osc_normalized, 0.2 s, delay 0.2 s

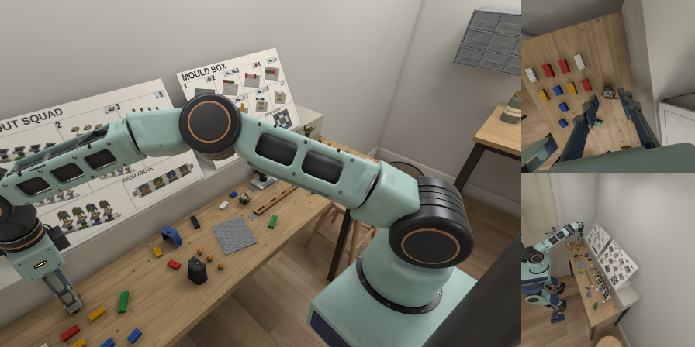R 470 500 60, -1 0 -100, 99 11 -1, 45. Base. Camera -35 394 635, 60 -51 -61, -64 -77 1

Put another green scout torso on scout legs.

[-0.001, 0.002, -0.043, 0.000, 0.000, 0.000, 0.35, 0.000, 0.000, 0.000]
